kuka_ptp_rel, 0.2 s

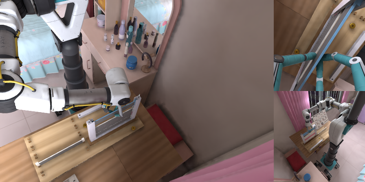R joints 87 22 -102 95 -94 76 74, 457 27 231, 0 2 -100, -100 0 0, 5, tips 0 -13 199, 5 4 198, -5 4 198. Torso joints 482. Base. Camera 804 -234 1109, -38 41 -83, 56 82 15

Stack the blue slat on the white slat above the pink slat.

PTP_REL {A1 -1.33, A2 -0.23, A3 -0.60, A4 -0.75, A5 -1.20, A6 -1.03, A7 -0.15}
GRIP(0.0)
